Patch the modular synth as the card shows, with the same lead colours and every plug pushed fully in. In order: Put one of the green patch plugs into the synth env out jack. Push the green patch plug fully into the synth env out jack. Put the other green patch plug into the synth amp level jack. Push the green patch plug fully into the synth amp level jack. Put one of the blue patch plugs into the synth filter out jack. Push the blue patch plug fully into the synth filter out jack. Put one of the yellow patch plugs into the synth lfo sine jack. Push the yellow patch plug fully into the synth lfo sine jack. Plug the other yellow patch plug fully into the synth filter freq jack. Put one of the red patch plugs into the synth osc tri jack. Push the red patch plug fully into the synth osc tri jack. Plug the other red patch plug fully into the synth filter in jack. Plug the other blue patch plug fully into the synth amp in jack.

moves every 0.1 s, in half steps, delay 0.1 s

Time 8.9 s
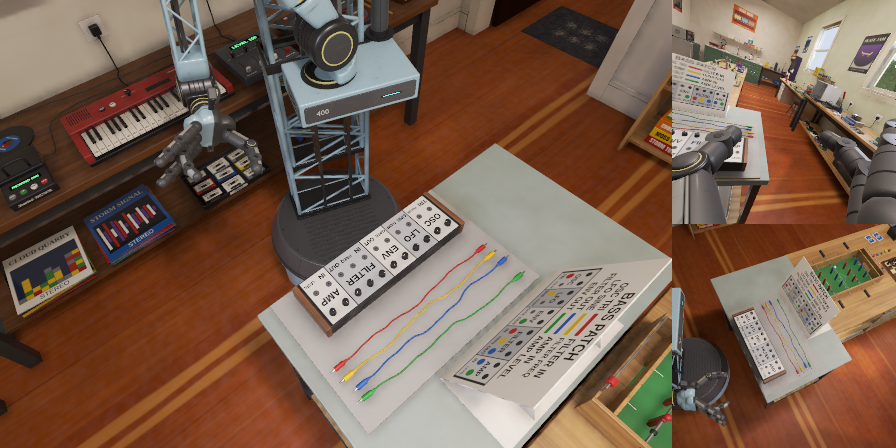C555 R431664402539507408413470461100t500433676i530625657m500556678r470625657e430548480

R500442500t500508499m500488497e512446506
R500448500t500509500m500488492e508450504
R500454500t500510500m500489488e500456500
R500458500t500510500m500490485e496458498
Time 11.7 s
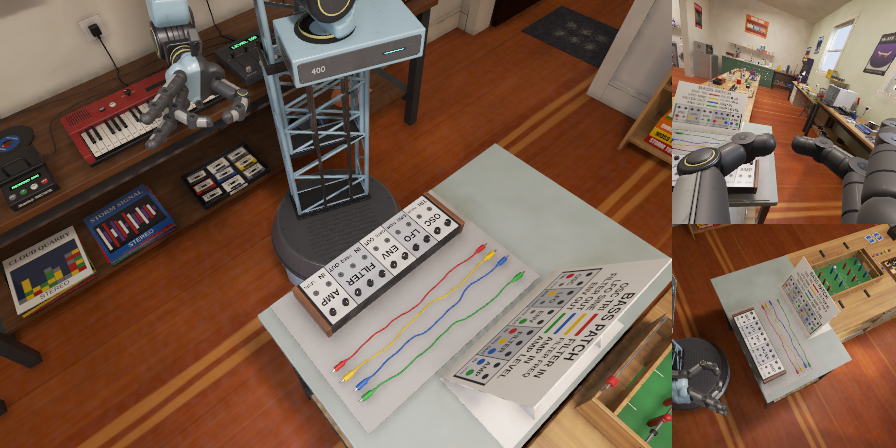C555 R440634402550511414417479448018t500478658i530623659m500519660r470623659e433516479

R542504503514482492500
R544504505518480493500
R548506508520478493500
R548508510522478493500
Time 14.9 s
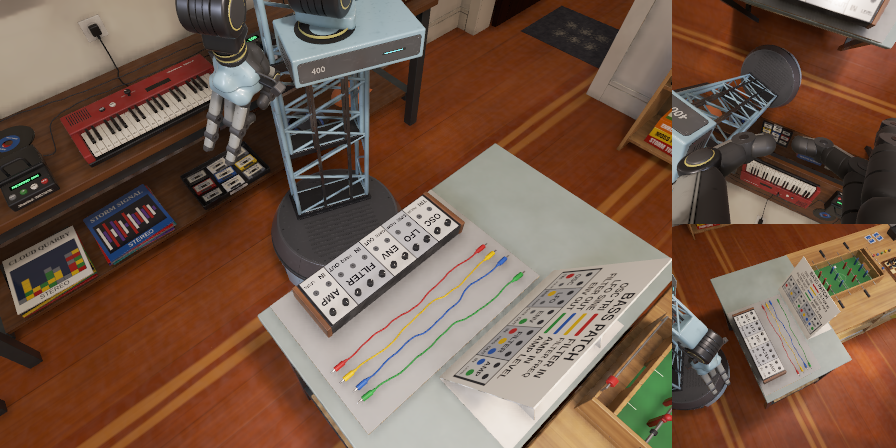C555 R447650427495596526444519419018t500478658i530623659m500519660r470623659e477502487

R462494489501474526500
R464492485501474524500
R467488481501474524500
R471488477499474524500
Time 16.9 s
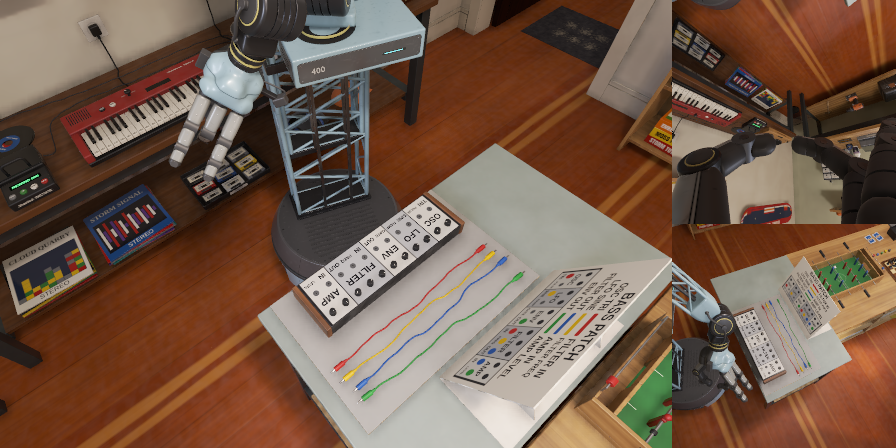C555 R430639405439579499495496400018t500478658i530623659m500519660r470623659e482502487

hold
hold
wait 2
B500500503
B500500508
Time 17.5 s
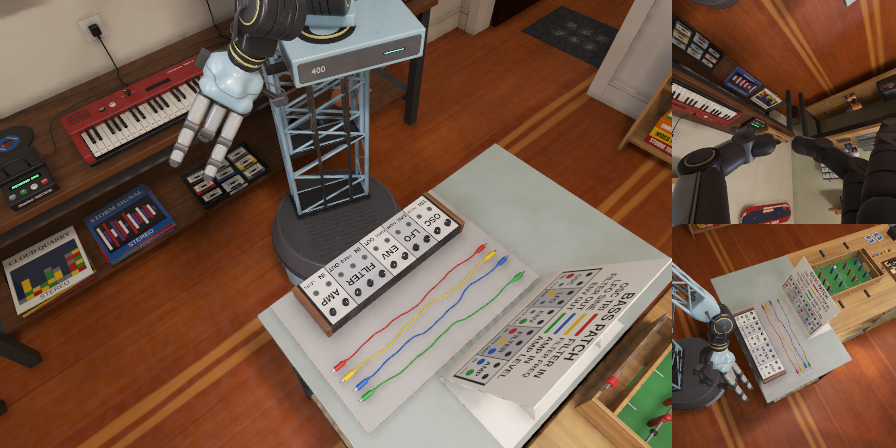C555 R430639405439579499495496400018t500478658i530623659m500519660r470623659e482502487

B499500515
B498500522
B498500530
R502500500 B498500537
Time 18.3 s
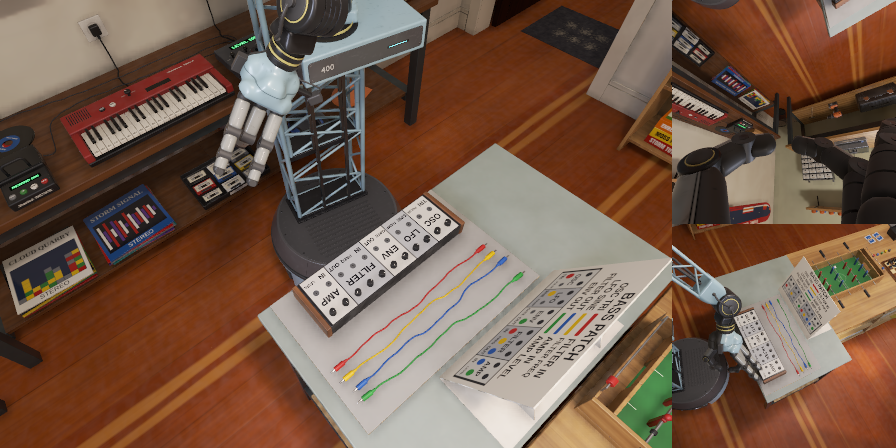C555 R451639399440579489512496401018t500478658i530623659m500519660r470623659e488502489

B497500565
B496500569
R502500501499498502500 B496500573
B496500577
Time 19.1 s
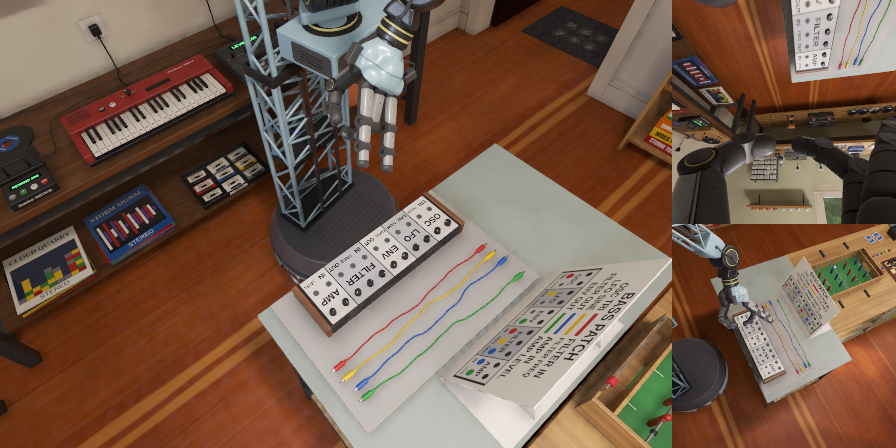C555 R502639401449579465552496415018t500478658i530623659m500519660r470623659e500502498

B495500586
B495500585
B495500585
B495500584
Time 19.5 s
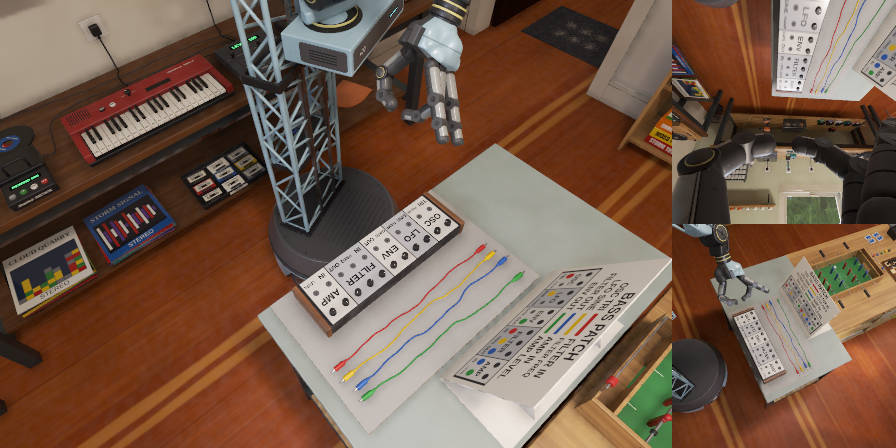C555 R530639412459579454571496429018t500478658i530623659m500519660r470623659e505502505

B495500582
B496500579
B496500575
B496500572
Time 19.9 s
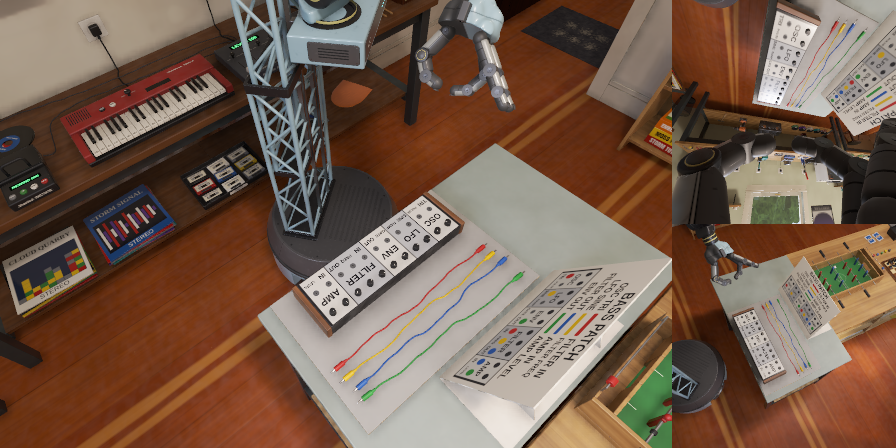C555 R554639428471579446585496448018t500478658i530623659m500519660r470623659e508502513

B496500568
B496500563
B496500557
R499500498 B497500552
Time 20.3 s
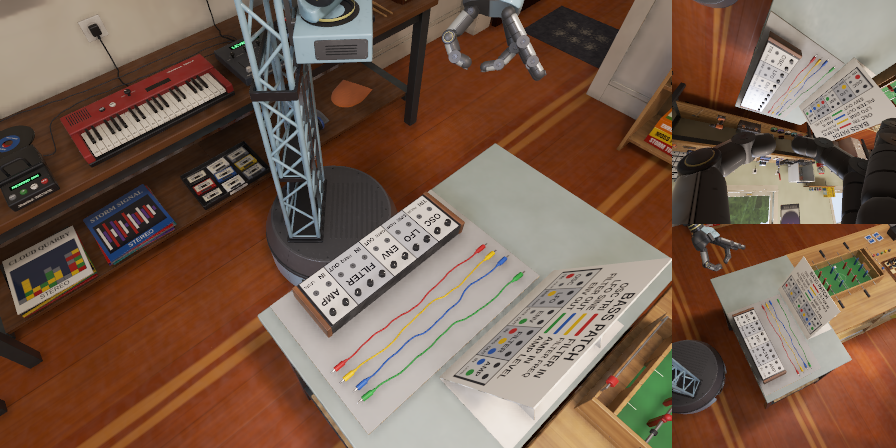C555 R570639445481579442593496464018t500478658i530623659m500519660r470623659e509502519

B498500547
B498500540
B498500533
R498500498 B498500526
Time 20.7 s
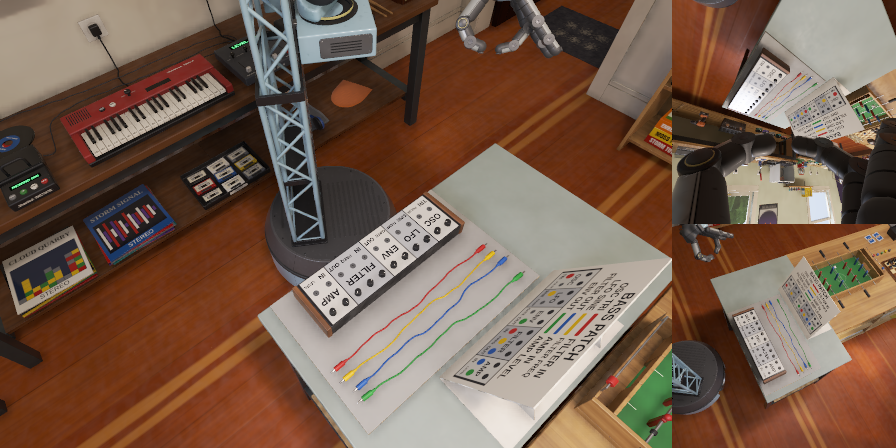C555 R579639458489579440597496477018t500478658i530623659m500519660r470623659e509502524

B499500519
R500500498 B499500512
B499500505
B491500501
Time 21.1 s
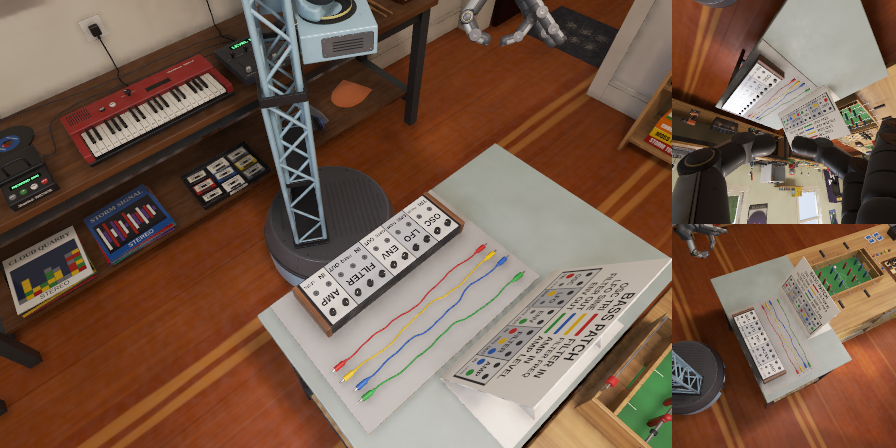C555 R582639463492579439598496482018t500478658i530623659m500519660r470623659e509502525

B478500500
B461500501
B449500502
B441500502
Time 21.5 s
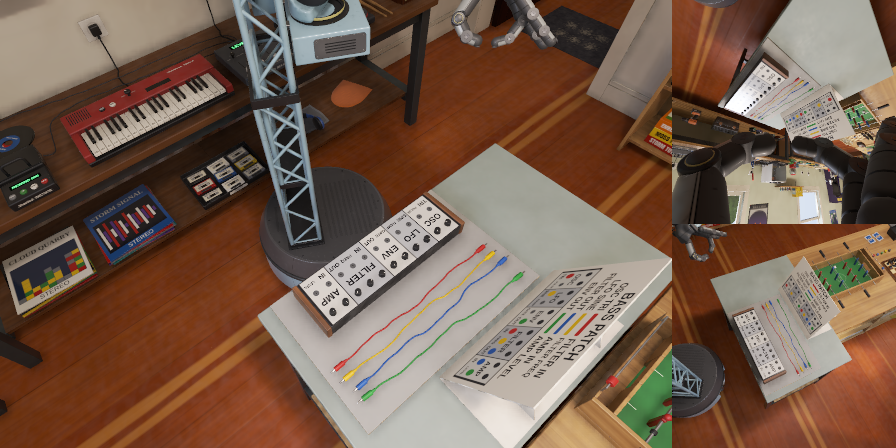C555 R571639460492579439598496481018t500478658i530623659m500519660r470623659e495502523

B440500501
B443500501
B451500501
B464500501
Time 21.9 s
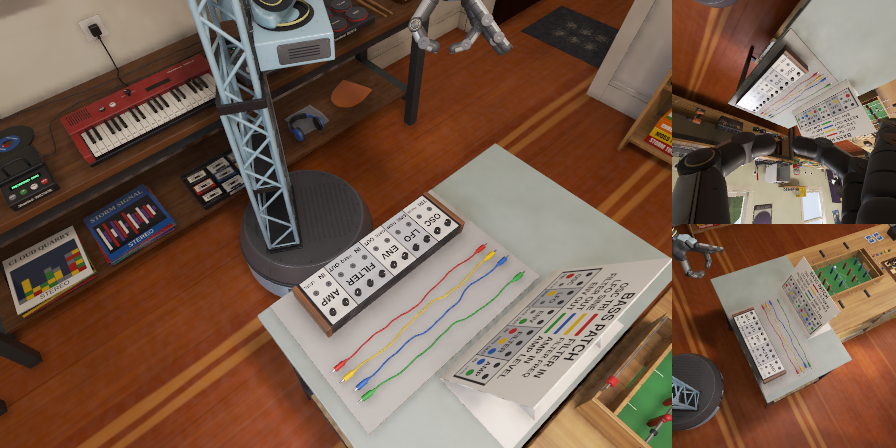C555 R548639456492579439598496482018t500478658i530623659m500519660r470623659e473502518

B480500500
B494500497
B500500490
B501500479
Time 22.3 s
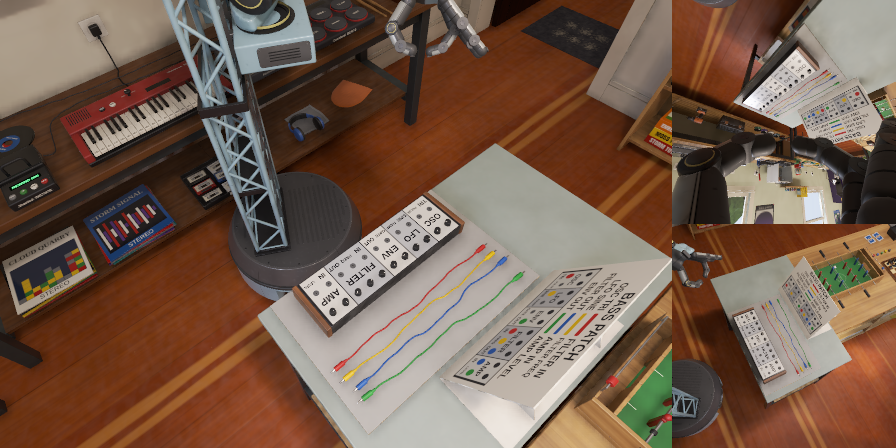C555 R541639455492579439598495482018t500478658i530623659m500519660r470623659e468502517

R498500496 B500500468
B500500459
R500500498 B500500451
B500500444
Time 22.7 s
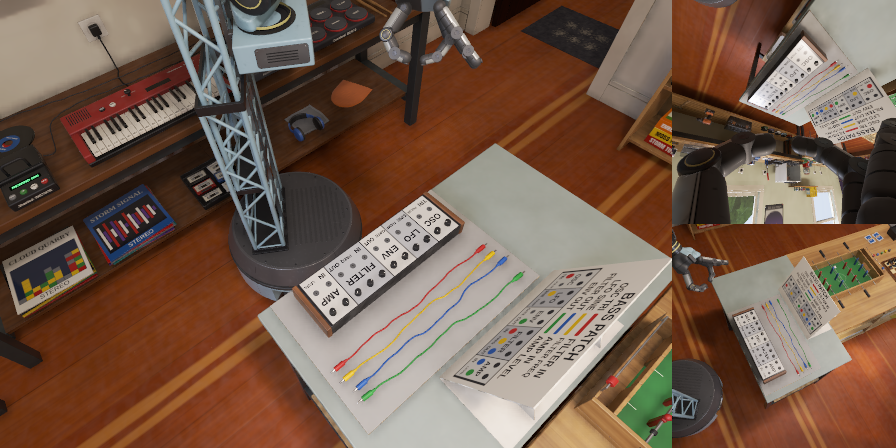C555 R534639445486579440596496473018t500478658i530623659m500519660r470623659e467502513

B500500437
B500500431
B501500426
R499500498500502500500 B501500422
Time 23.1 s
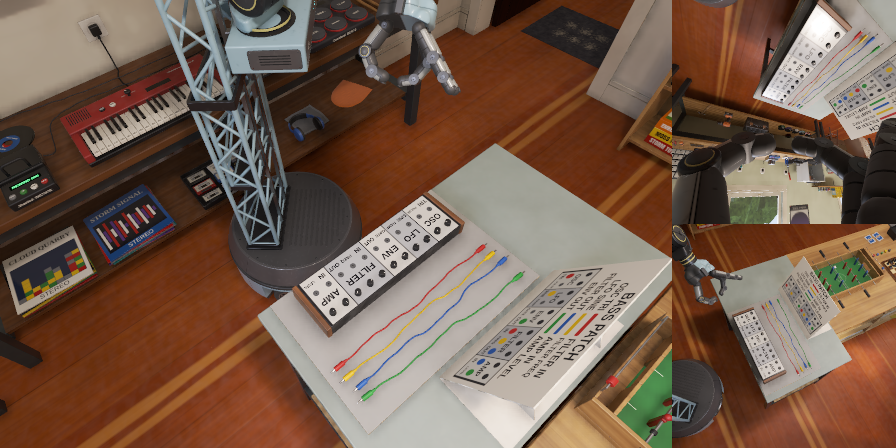C555 R518639427476579444589496456018t500478658i530623659m500519660r470623659e465502507

B500500420
B500500419
R498500501 B500500419
B500500420
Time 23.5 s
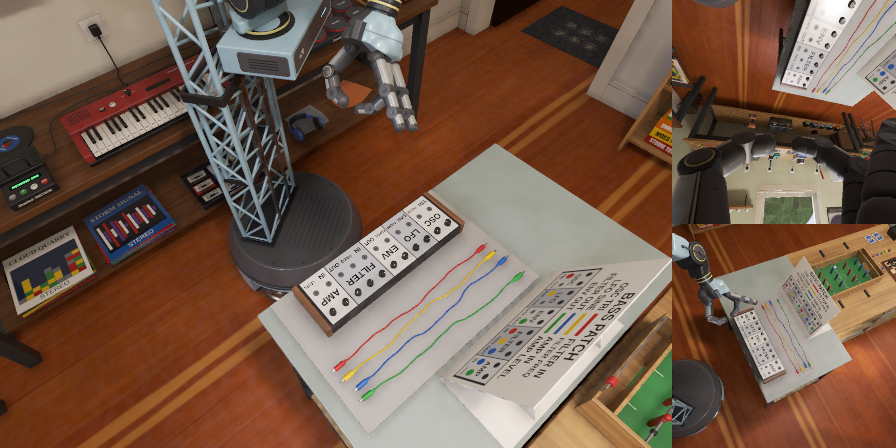C555 R495639410463579451577496436018t500478658i530623659m500519660r470623659e461502499

B500500422
B500500426
B500500431
B500500438
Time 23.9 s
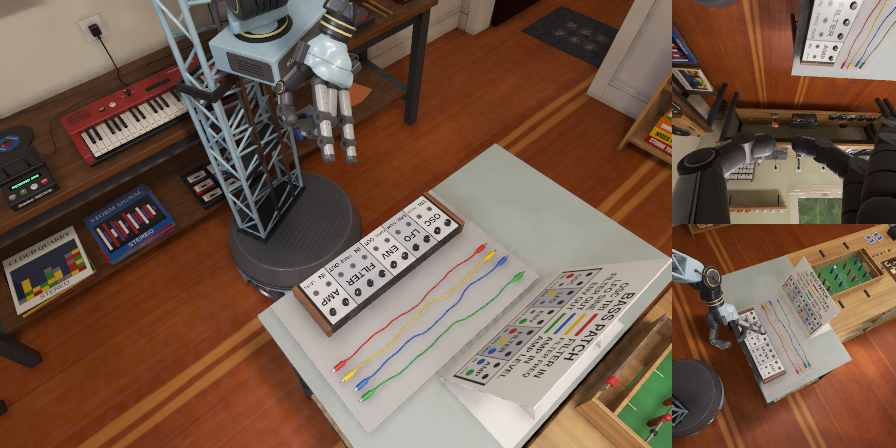C555 R469639398454579460561496421018t500478658i530623659m500519660r470623659e455502493

B500500445
B500500453
R502500501 B500500461
B501500471
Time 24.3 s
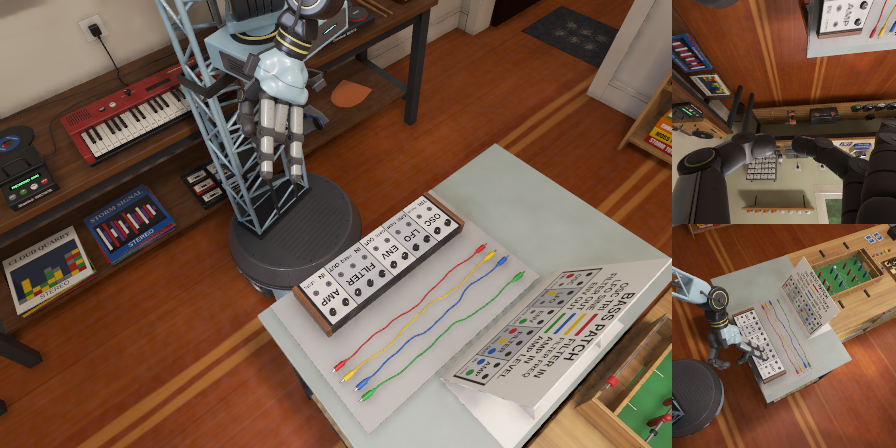C555 R450639394448579468548496413018t500478658i530623659m500519660r470623659e451502490

B501500480
R503500499500498500500
hold
R502498501
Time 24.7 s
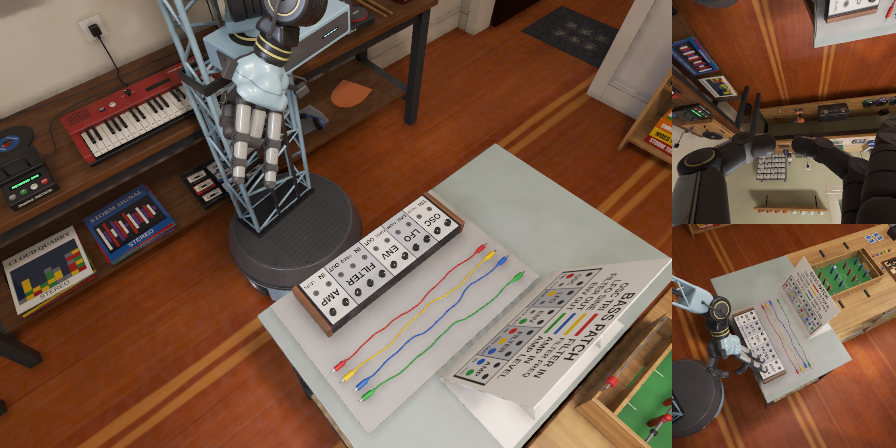C555 R444639393447579470545496411018t500478658i530623659m500519660r470623659e450502489

hold
hold
hold
hold
E487508
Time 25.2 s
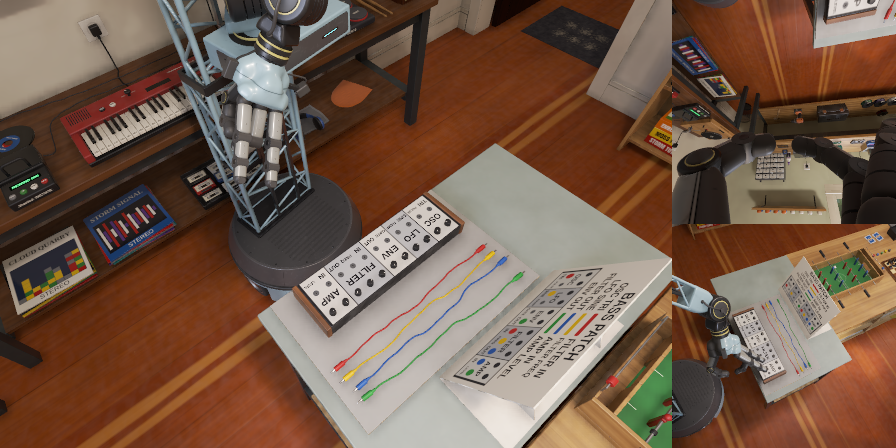C555 R445639393447579470545496411018t500478658i530623659m500519660r470623659e450502489

E465521
E445534
E441537
E457527
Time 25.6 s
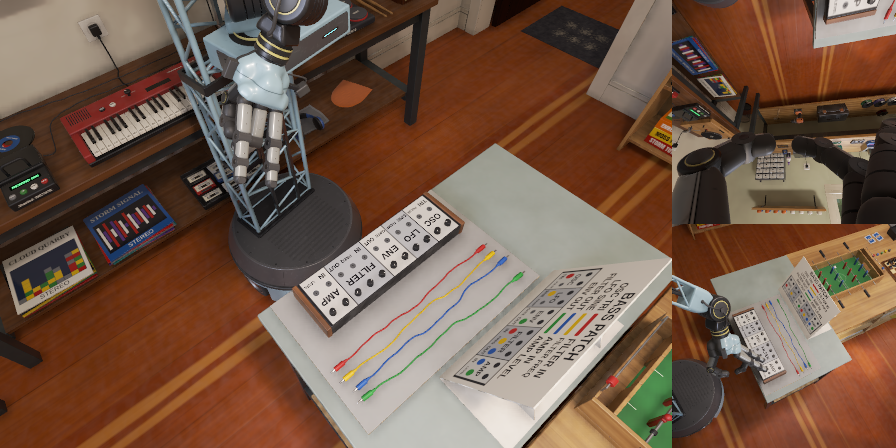C555 R445639393447579470545496411018t500478658i530623659m500519660r470623659e450502489

hold
hold
hold
hold
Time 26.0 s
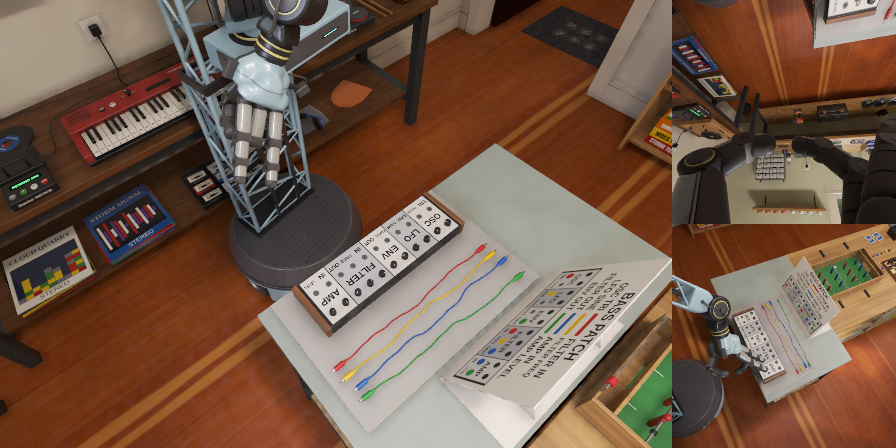C555 R445639393447579470545496411018t500478658i530623659m500519660r470623659e450502489

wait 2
R515528479500498500500
R532558457
R543580440499496502500
R547582435
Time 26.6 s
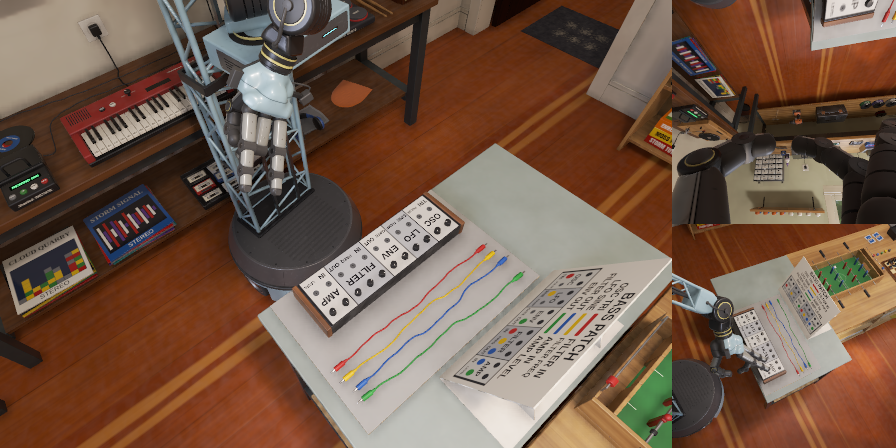C555 R449646388447579469546496411018t500478658i530623659m500519660r470623659e456506476

R546578438500494500500
R548578437500494500500
R549578433498494499500
R552578432498494499500
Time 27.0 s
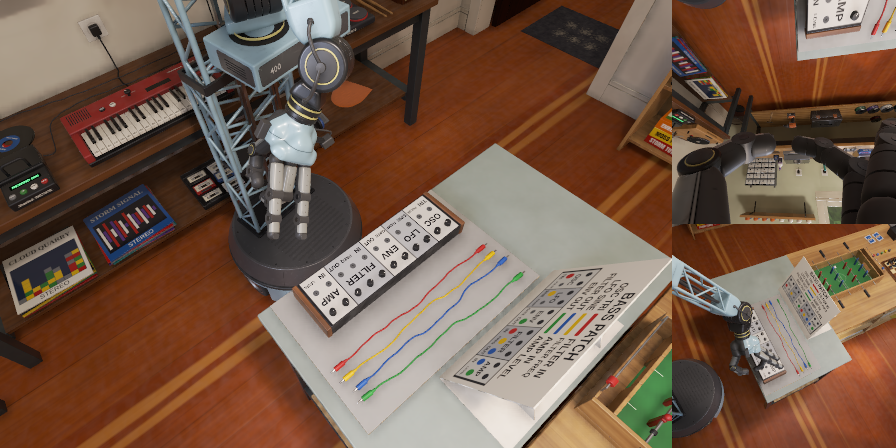C555 R458663374447579468548497412018t500478658i530623659m500519660r470623659e466516455

R552574432498494499500e544562415
R550574429498494499500e541564418
R551572428498494499500e541568425
R553570426498494499500e542570431
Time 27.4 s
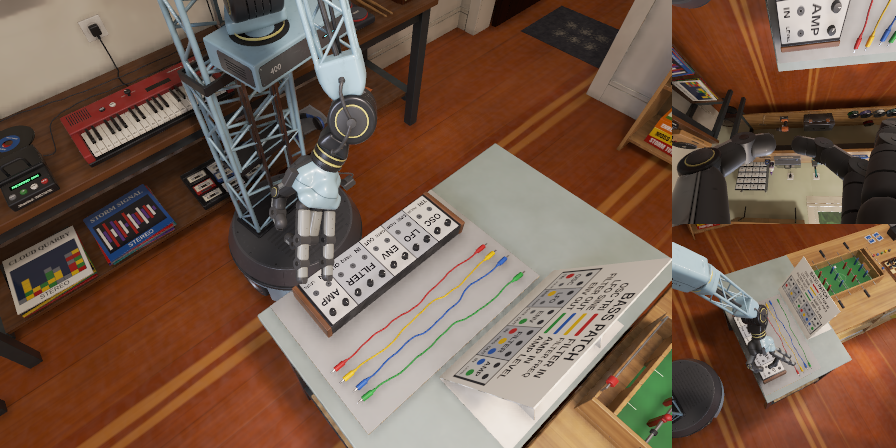C555 R468678360448578466551497414018t500478658i530623659m500519660r470623659e475530438

R555566427498494499500e540572435
R556562423498494501500e539572441
R558556419498492501500e536572444
R560554418498492499500e532572449
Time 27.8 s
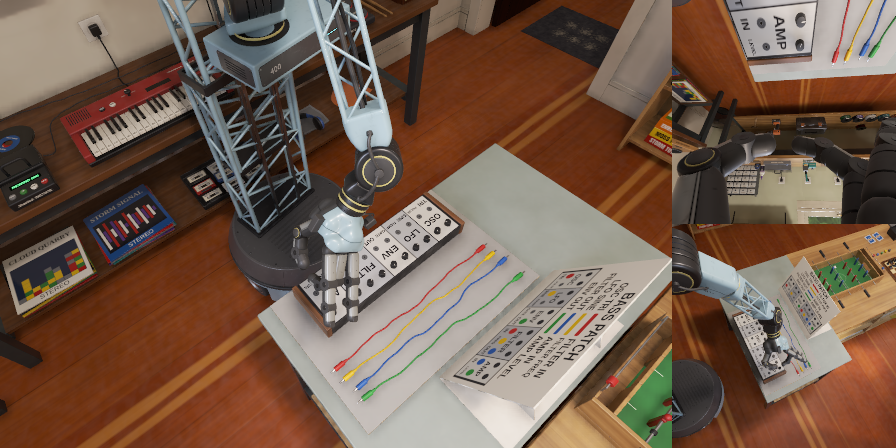C555 R479692345448578464554497416018t500478658i530623659m500519660r470623659e483545425

R560548418498492499500e529572452
R561548416498494499500e528576454
R563550416496494499500e528580456
R562554418496492499500e527586458
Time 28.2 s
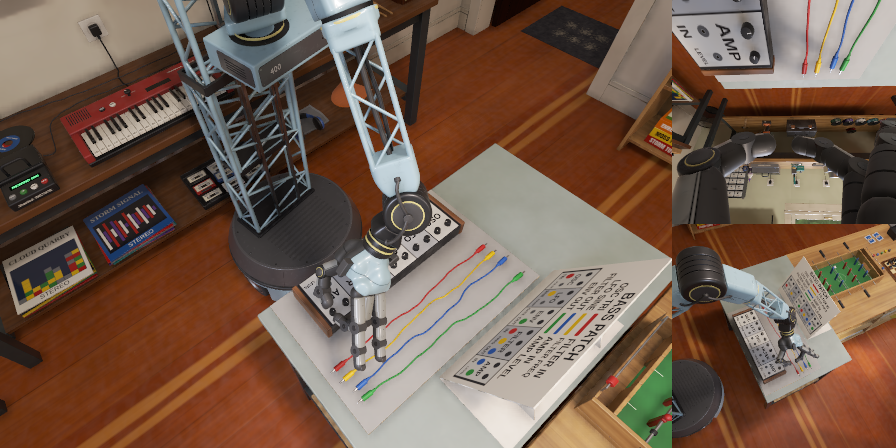C555 R492702328449577462557497418018t500478658i530623659m500519660r470623659e488561414

R556562423e527592460
R548570429498494499500e526596462
R540582443498494499500e525598466
R530588457e523596471
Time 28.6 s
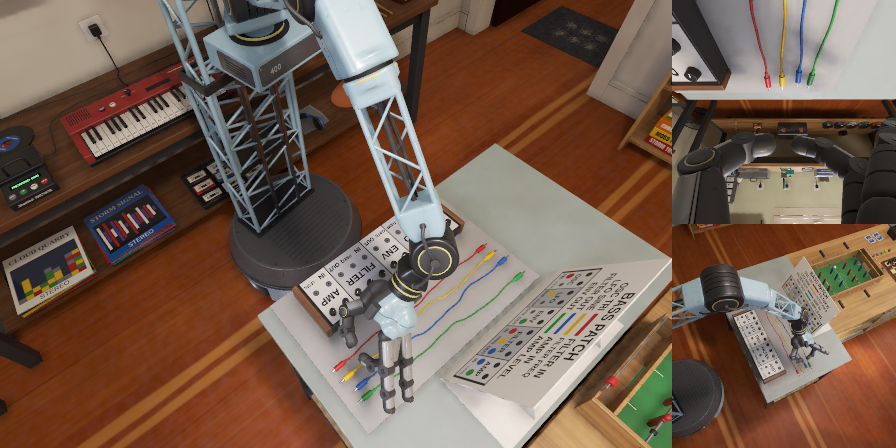C555 R502716313450577460559497420018t500478658i530623659m500519660r470623659e493581406

R521580473498496499500e518580480
R514566481e517566486
R510550488e511546493
R504538493498498499500e507532496
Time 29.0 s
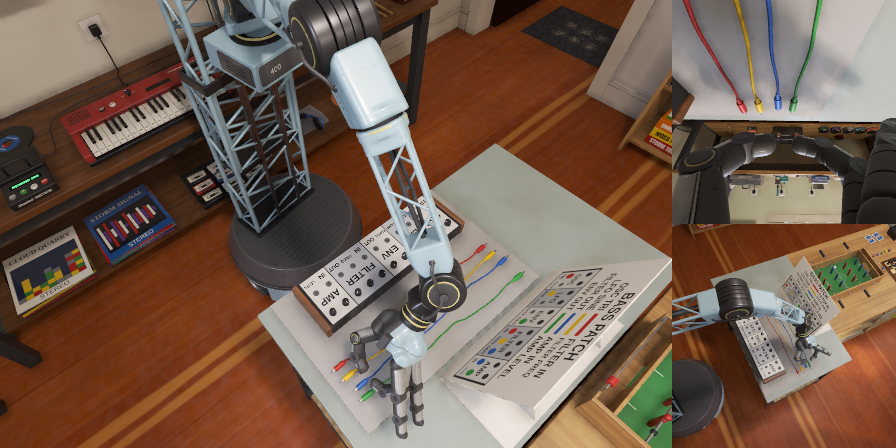C555 R506731307451577459561497421018t500478658i530623659m500519660r470623659e497596403

R501524496e503520497
R501514498e502512499
Re501506498
R500502500
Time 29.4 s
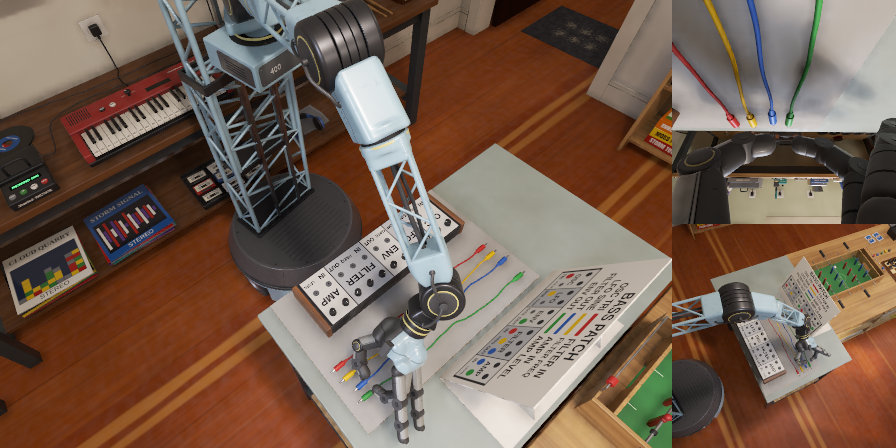C555 R507736306451577458561496421018t500478658i530623659m500519660r470623659e497600402

R500500500
hold
R504502501
R518506503
R532512505
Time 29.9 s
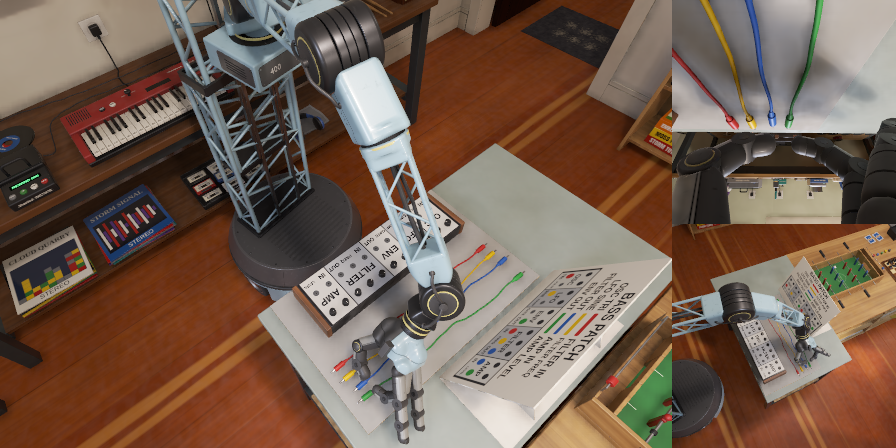C555 R507736307451577458561496421018t500478658i530623659m500519660r470623659e498600402

R536520506
R525524506
R514526502
R506524500
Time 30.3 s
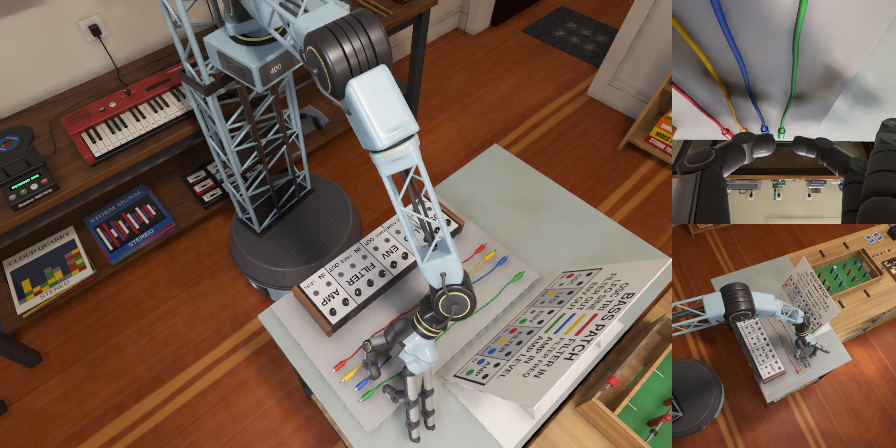C555 R513741308451577459561496421018t500478658i530623659m500519660r470623659e501606403

R502520501
R499516502
R495508496
R488504492i500502498
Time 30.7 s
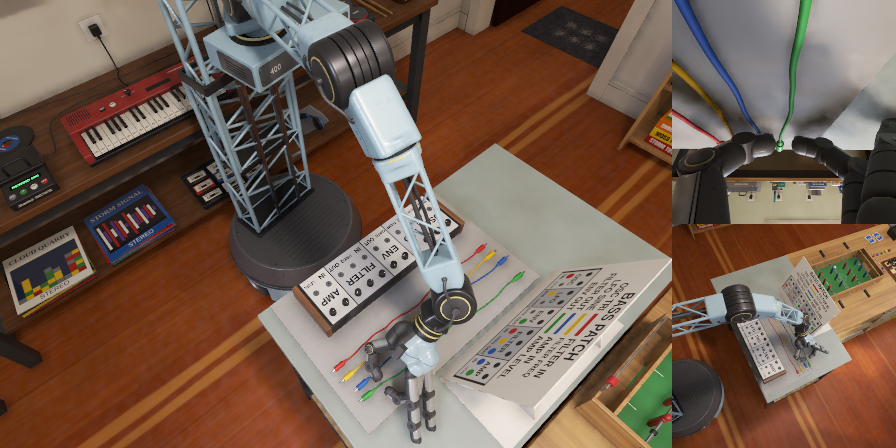C555 R514744308451577458561496421018t500478658i530623659m500519660r470623659e502609403

R483502489
R481502488i500502498
R481502486i500502497
R481502488
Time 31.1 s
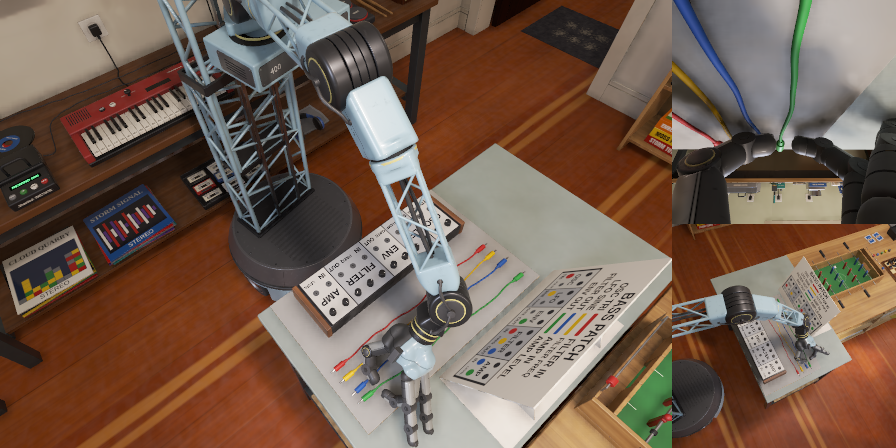C555 R511744306452577458561496421018t500478658i530624658m500519660r470623659e500609402

R483502489
R486502492i500503497
R492504493i500504496
hold
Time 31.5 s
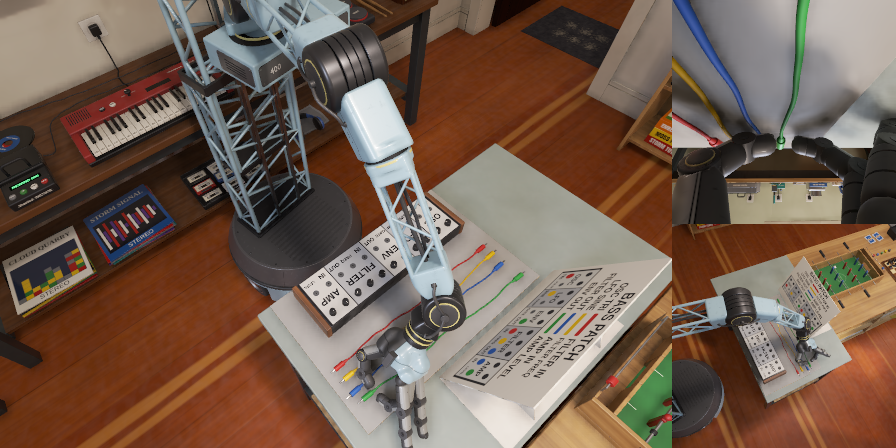C555 R509744304452577458561495421018t500478658i530623658m500519660r470623659e499609401

Ri500503495
Ri500503495
R496504499i500503495
Ri500504495
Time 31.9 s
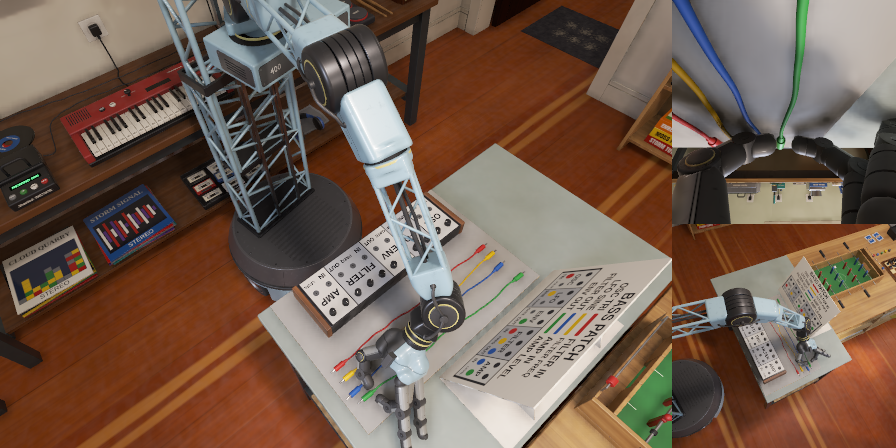C555 R509745304452577458561496421018t500478658i530624658m500519660r470623659e499609401

Rt500500501i500503496m500499500r500502498
R495502496t500504500i500502498m500496500
R493500496i500501499m500495500
Rt500504500m500495500e492506493
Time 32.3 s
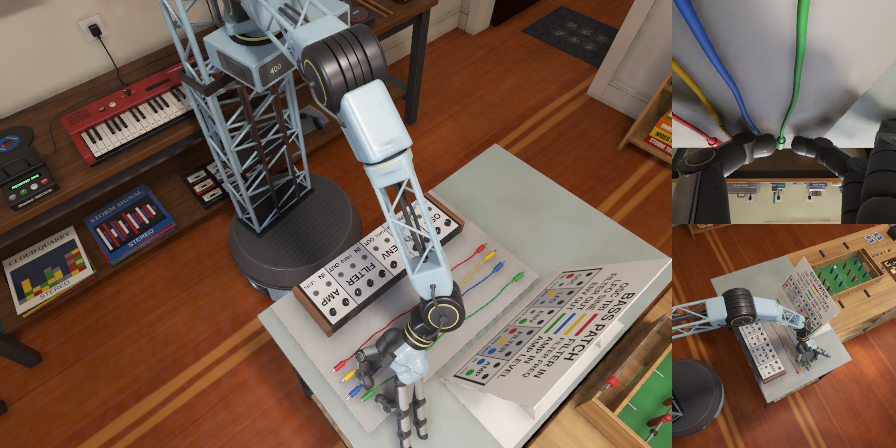C555 R508745304452577458561496421014t500480658i530624658m500517660r470622659e499609401

R496504499t500504500m500495500
Rm500495500
R498504499t500500501m500495500
Rt500500499m500498499
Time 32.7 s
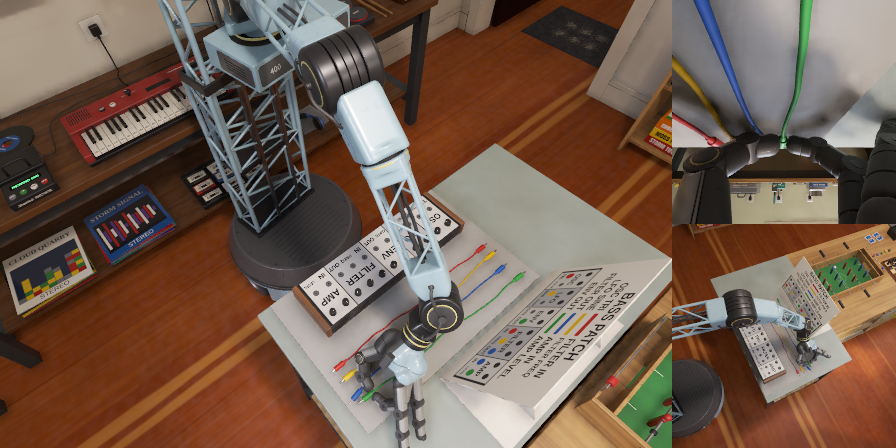C555 R508745303452577458561495421006t500483658i530624658m500512660r470622659e498609400

Rt500503498i500499501m500495497r500501499
Ri500498501m500495497r500499500
Ri500498502
R498500499r500501499
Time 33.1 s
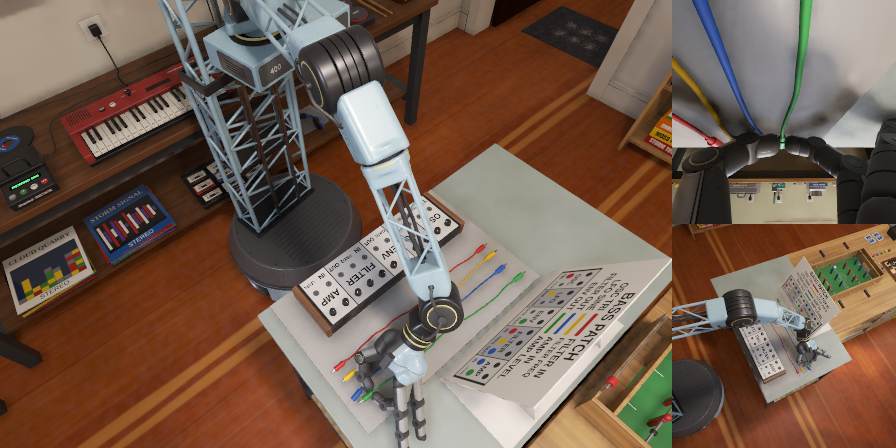C555 R508745303452577458561495421005t500483657i530623658m500511660r470619662e498609400

R498494499t500504499i500498502r500503498
R498486499i500497503m500494497
R498478499t500505498m500493496r500502498
R500472500i500497502m500492496
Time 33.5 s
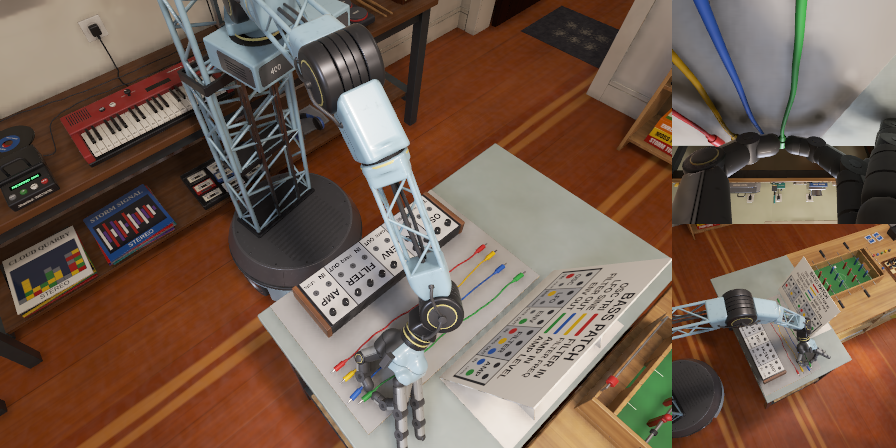C555 R508743303452577458561496421004t500483658i530621661m500511660r470620662e497607401

R500468500t500506497i500497502m500491495r500497503
R500468500i500495504r500493505
R500468500t500507497i500492506m500490495r500492506
R500476500i500492506m500489494r500492505
